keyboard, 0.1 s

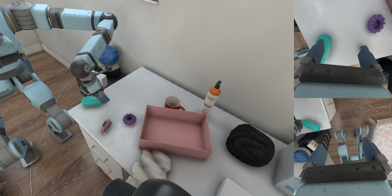R -412 308 386, 0 100 0, -65 0 -76, 94. L -193 532 543, 35 93 13, 46 -5 -88, 90. Camera 644, 4 71 71, 100 -6 0

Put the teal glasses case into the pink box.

L> a20 f2 w10 i1 e3 l1
